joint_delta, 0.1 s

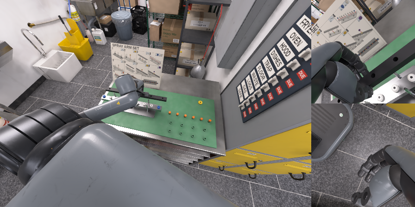R joints -37 12 -9 78 11 -55 -5, 13 -337 701, -78 0 -62, 62 1 -78, 32, tips 17 23 124, 26 71 125, 6 71 124, -15 71 121. L joints -21 50 -14 136 6 -75 56, 420 331 1079, -1 7 -100, -95 -32 -1, 17, tips 17 -29 123, 25 -62 125, 6 -62 124, -14 -43 56. Torso joints 878. Base. Head 31 57. Camera 110 36 1620, 46 27 -84, 51 -86 0

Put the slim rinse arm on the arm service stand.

R501500500498500501500499t500500500i500500499m500499500r500500500 L423525582494544567471485t503480494i499512496m500509496r500500500
